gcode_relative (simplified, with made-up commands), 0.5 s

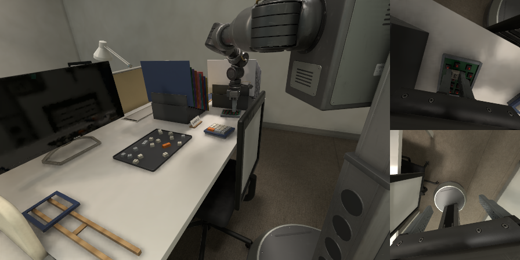R 351 -163 1034, 0 0 -100, 0 -100 0, 110. L 625 199 785, 0 0 -100, -93 37 0, 18. Camera -436 486 1184, 90 -4 -43, -7 -100 -6

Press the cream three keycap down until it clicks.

T2 G91 G1 X-0.1 Y-0.5 Z10.0 A0.0 B0.0 C0.0 S22.5
